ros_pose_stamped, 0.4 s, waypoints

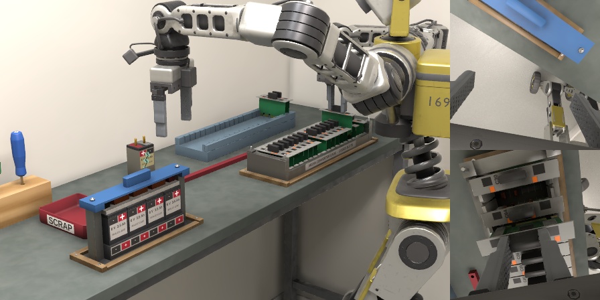R 245 -365 120, -2 -5 -100, -95 32 0, 31. L 418 382 265, 0 0 -100, 0 -100 0, 110. Base. Camera -183 1695 687, 33 -89 -32, -94 -35 -1
right_pose: {position: {x: 0.2449, y: -0.3647, z: 0.1198}, orientation: {x: 0.584, y: -0.811, z: 0.017, w: 0.022}}
right_gripper: {position: 0.0308}
left_pose: {position: {x: 0.4184, y: 0.3815, z: 0.2650}, orientation: {x: 1.000, y: 0.000, z: 0.000, w: 0.000}}
left_gripper: {position: 0.1100}
base: {forward: 0.0000, left: 0.0000, turn_left: 0.000}

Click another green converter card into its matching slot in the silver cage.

right_pose: {position: {x: 0.2447, y: -0.3646, z: 0.0833}, orientation: {x: 0.581, y: -0.814, z: 0.015, w: 0.022}}
right_gripper: {position: 0.0210}
left_pose: {position: {x: 0.4187, y: 0.3813, z: 0.2649}, orientation: {x: 1.000, y: 0.000, z: 0.000, w: 0.000}}
